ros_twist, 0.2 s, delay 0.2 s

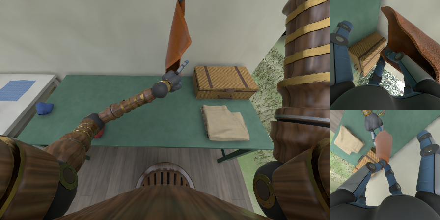R 767 -64 1437, 0 0 -100, 100 -1 0, 0, tips 0 -10 182, 116 0 177, 1 8 183, -115 0 177. L 726 -85 1037, 82 -40 -41, 52 81 27, 0, tips 0 12 183, 115 0 177, 0 -7 183, -115 0 177. Base. Head 0 56. Camera 109 1 1552, 55 0 -83, 1 -100 0

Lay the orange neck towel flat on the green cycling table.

right_twist: {linear: {x: 0.010, y: 0.013, z: -0.014}, angular: {x: 0.00, y: 0.01, z: -0.22}}
right_gripper: {position: 0.000}
right_thumb: {thumb_x: 0.000, thumb_y: 0.000, thumb_z: 0.000}
right_index: {index_x: 0.000, index_y: 0.000, index_z: 0.000}
right_middle: {middle_x: 0.000, middle_y: 0.000, middle_z: 0.000}
right_ring: {ring_x: 0.000, ring_y: 0.000, ring_z: 0.000}
left_twist: {linear: {x: -0.044, y: -0.042, z: 0.005}, angular: {x: 0.04, y: 0.09, z: 0.04}}
left_gripper: {position: 0.000}
left_thumb: {thumb_x: 0.000, thumb_y: 0.000, thumb_z: 0.000}
left_index: {index_x: 0.000, index_y: 0.000, index_z: 0.000}
left_middle: {middle_x: 0.000, middle_y: 0.000, middle_z: 0.000}
left_ring: {ring_x: 0.000, ring_y: 0.000, ring_z: 0.000}
cmd_vel: {linear: {x: 0.000, y: 0.000}, angular: {z: 0.00}}
head: {pan: 0.00, tilt: 0.00}
